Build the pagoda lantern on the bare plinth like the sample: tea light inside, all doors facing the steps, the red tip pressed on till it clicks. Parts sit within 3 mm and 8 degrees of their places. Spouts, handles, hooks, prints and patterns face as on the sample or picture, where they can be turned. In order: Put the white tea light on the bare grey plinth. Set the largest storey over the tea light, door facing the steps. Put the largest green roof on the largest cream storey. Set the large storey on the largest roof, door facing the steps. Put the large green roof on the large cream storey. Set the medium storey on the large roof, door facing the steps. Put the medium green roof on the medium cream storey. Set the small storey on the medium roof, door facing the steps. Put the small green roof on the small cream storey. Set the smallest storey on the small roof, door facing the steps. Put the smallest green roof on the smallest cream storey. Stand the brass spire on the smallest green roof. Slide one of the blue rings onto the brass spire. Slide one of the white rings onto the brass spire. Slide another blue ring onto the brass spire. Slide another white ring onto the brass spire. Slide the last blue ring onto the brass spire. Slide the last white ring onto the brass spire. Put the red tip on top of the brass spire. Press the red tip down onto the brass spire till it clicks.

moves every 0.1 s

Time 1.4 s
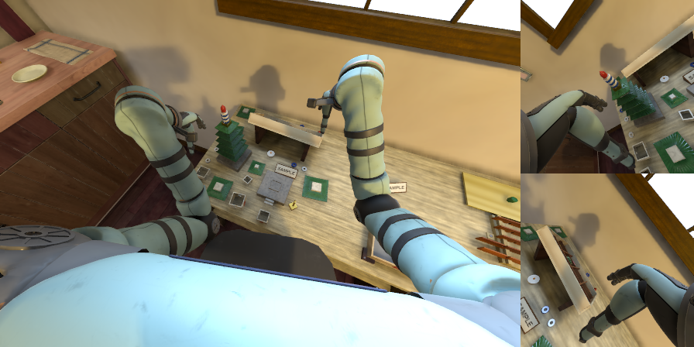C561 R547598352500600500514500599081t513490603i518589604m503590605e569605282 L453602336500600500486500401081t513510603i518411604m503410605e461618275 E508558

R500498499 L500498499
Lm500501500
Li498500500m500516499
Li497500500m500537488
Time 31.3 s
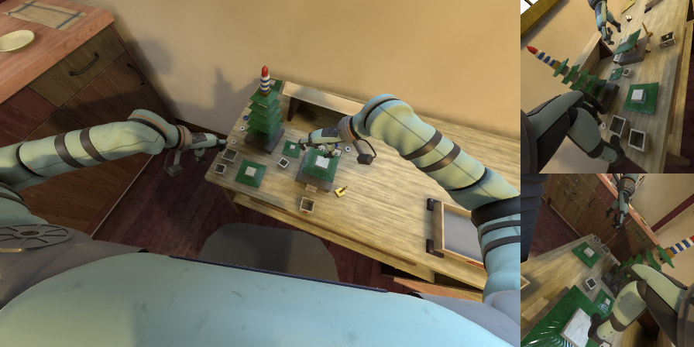C565 R536616320499600498408500538036t513506594i513573595m505537560e613586267 L460618317500600500420500441027t513488591i513434592m505463563e375566273 E508558

R449479509m500500502e465499538 L469497484
R448483509501500500500e463498536 L481499484
R447489510e459499533 L491500490
R447494510
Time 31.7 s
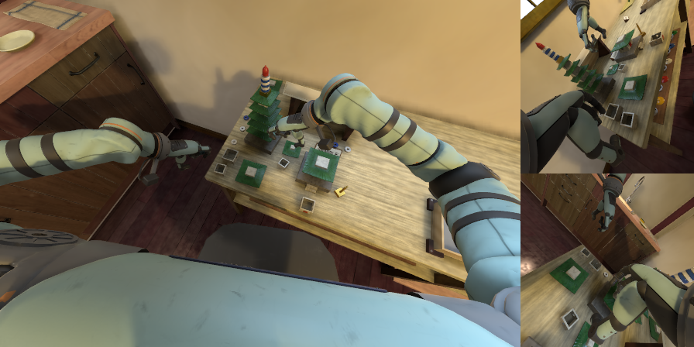C565 R513610325500600498407501538037t513506594i513573595m505537562e596585283 L451618312500600500420500441027t513488590i513433591m505463563e370555264 E508558

R447501510
R447507510502499501500
R448512510
R450518509
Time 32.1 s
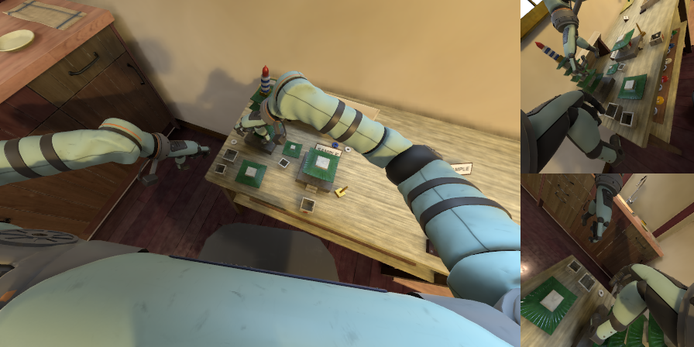C565 R490613329500600499407501537037t513506594i513573595m505537562e576585291 L451618312500600500420500441027t513488590i513433591m505463563e370555264 E508558

R454526508501500500500
R460532508
R470537505
R481538503502500501500
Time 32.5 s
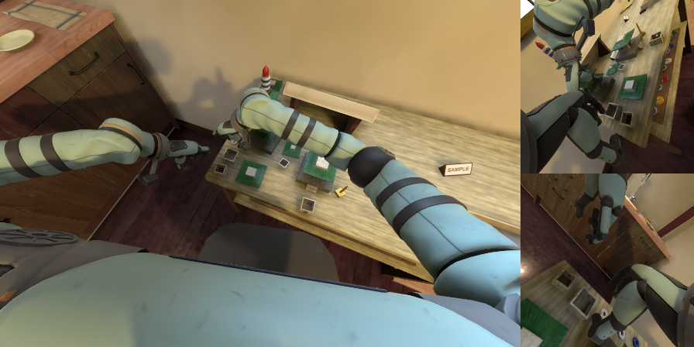C565 R472626333501600499407501537037t513506594i513573595m505537562e558589291 L451618312500600500420500441027t513488590i513433591m505463563e370555264 E508558

R492529501
R499518500
R501509499
hold
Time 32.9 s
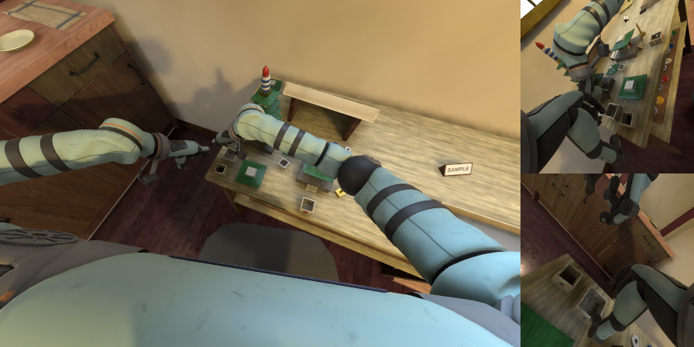C565 R469636333500600500407500537037t513506594i513573595m505537562e554592289 L451618312500600500420500441027t513488590i513433591m505463563e370555264 E508558

hold
hold
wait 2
R503498499 L501499498
hold
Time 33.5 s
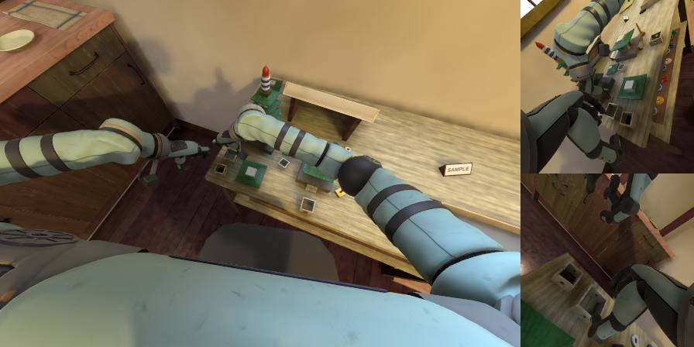C565 R470636333500600500407500537037t513506594i513573595m505537562e555592289 L451618311500600500420500441027t513488590i513433591m505463563e370555264 E508558

hold
L501498499
hold
R501500499t500499501i500501501
R501505499
R500511499i500501501
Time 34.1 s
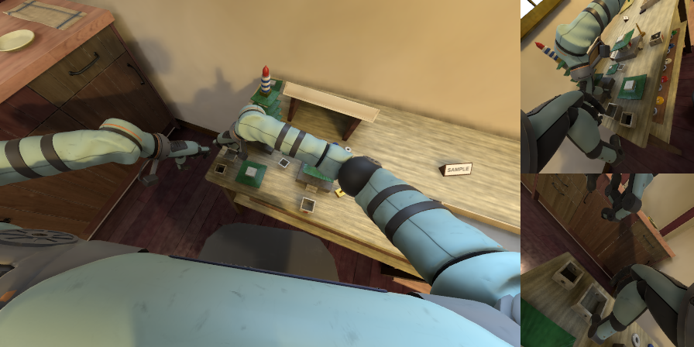C565 R470637334500600500407500537037t513505595i513573595m505537562e555593288 L451618311500600500420500441027t513488590i513433591m505463563e370555264 E508558

R500516499i500500501
R501517499
R501512499
R501507499
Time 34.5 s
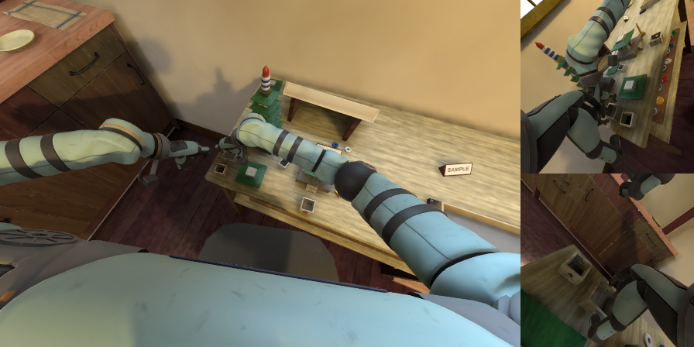C565 R470644334500600500407500537038t513505595i513574596m505537562e553595286 L451618311500600500420500441027t513488590i513433591m505463563e370555264 E508558

R501503498
hold
hold
hold
Rt500505496i500495495
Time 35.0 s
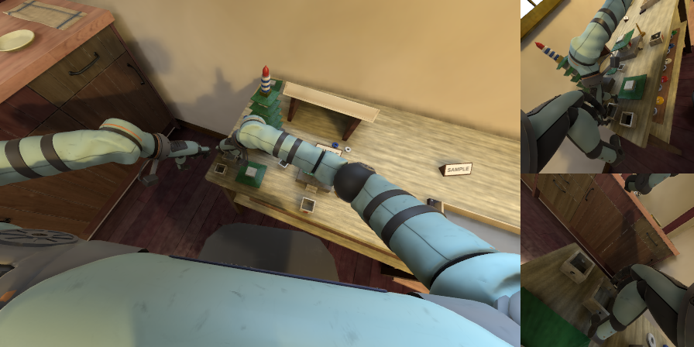C565 R470645333500600500407500537038t513505595i513574596m505537562e553595286 L451618311500600500420500441027t513488590i513433591m505463563e370555264 E508558

R501499499
R501500499t500505496i500495496
Rt500505498i500496499
Rt500502500i500498500
Rt500505500i501495499m500500498
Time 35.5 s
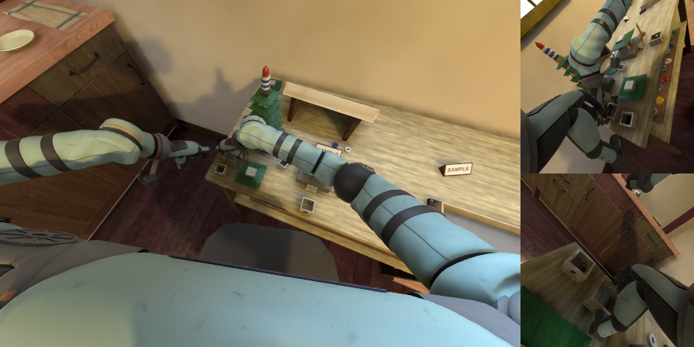C565 R470646333500600500407500537030t513510591i513568592m505537562e553596286 L451618311500600500420500441027t513488590i513433591m505463563e370555264 E508558

Rt500509499i501491498m500500497
hold
R501497499t501510498i501491498m500500497
R501489499t501508498
R500479499500501500500i501492498m500500497
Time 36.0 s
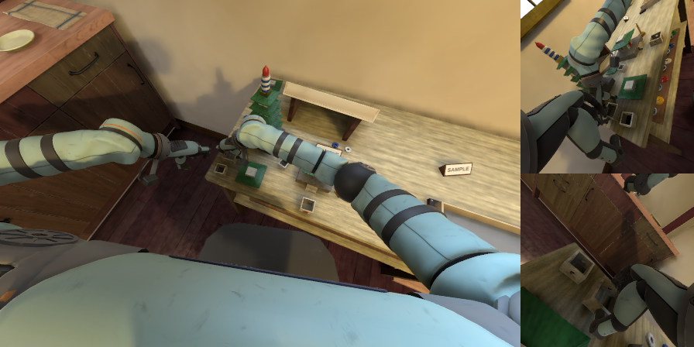C565 R470645333500600500407500537028t513512591i513567591m505537558e553595286 L451618311500600500420500441027t513488590i513433591m505463563e370555264 E508558

R500466499500504500500t501507499
R501455499500508500500t500506499i501493499m500500497
R501449499500513500500
R501448499500516500500m500500498
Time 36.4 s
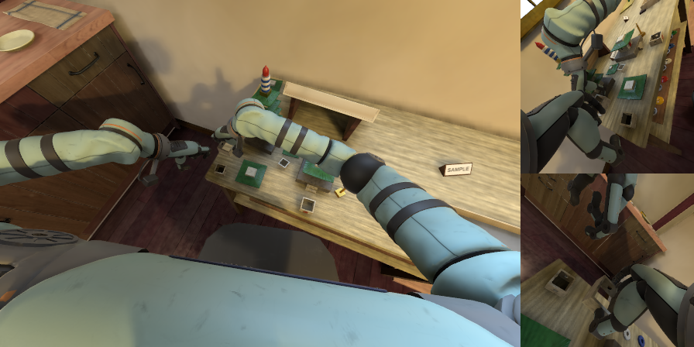C565 R470627333500600500412500548028t513512591i513568592m505537555e556590290 L451618311500600500420500441027t513488590i513433591m505463563e370555264 E508558

R502447499500518500500m500501498e497484510
R502447498500519500500e496481511
R506448497500519500500e502470516
R513450496500518500500e511459520
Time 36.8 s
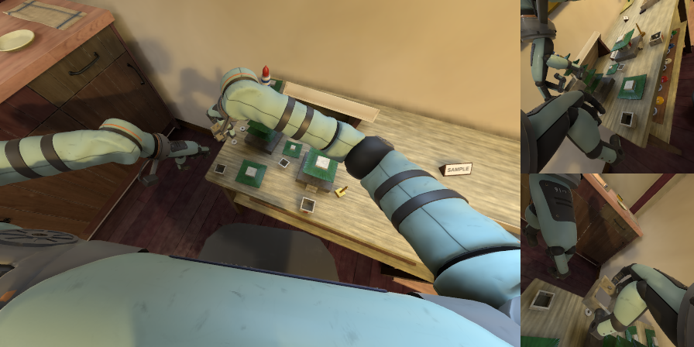C565 R471604333500600501429500570028t513512591i513568592m505538553e556581296 L451618311500600500420500441027t513488590i513433591m505463563e370555264 E508558

R524456493499518500500e519460517
R534464490499519500500e524470510
R542474488499519500500
R547484488499519500500
